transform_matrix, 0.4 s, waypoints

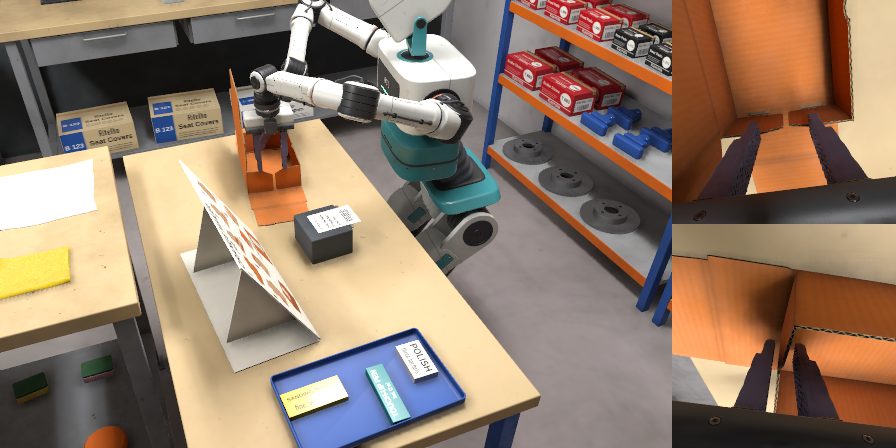R 511 -137 830, 46 1 -89, -2 100 0, 22. L 501 91 883, 0 0 -100, -100 -2 0, 57. Base. Camera 644 1576 1790, -17 -78 -60, -98 22 -1
right matrix: -0.886 -0.017 0.464 0.511 -0.014 1.000 0.009 -0.137 -0.464 0.001 -0.886 0.830; gripper: 0.022
left matrix: 0.019 -1.000 0.003 0.501 -1.000 -0.019 -0.005 0.091 0.005 -0.003 -1.000 0.883; gripper: 0.057
base: 0.000 0.000 0.000

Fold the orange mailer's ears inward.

right matrix: -0.891 -0.017 0.453 0.507 -0.016 1.000 0.006 -0.137 -0.453 -0.002 -0.891 0.829
left matrix: 0.018 -1.000 0.000 0.500 -1.000 -0.018 -0.001 0.091 0.001 0.000 -1.000 0.873
